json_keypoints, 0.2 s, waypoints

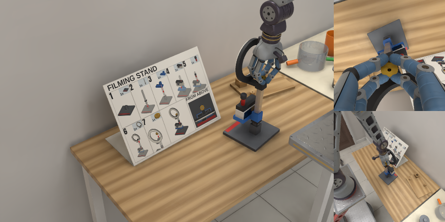R 557 32 256, 8 1 -100, 22 98 3, 0, tips 19 -8 145, 18 8 145, -18 9 146, -18 -8 146. Camera -223 996 1030, 65 -47 -60, -60 -80 -2
{"arm": {"points": [547.6, 30.7, 375.4, 554.6, 22.1, 255.5, 559.0, 41.6, 256.0], "thumb": [18.9, -8.2, 144.9], "index": [18.4, 7.8, 145.4], "middle": [-18.4, 8.8, 145.6], "ring": [-18.4, -8.0, 145.7]}}

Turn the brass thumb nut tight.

{"arm": {"points": [547.7, 30.3, 376.4, 550.1, 24.5, 256.1, 563.5, 39.3, 257.4], "thumb": [17.9, -4.2, 143.9], "index": [18.4, 0.8, 142.4], "middle": [-18.4, 0.8, 142.6], "ring": [-18.4, 1.0, 141.6]}}
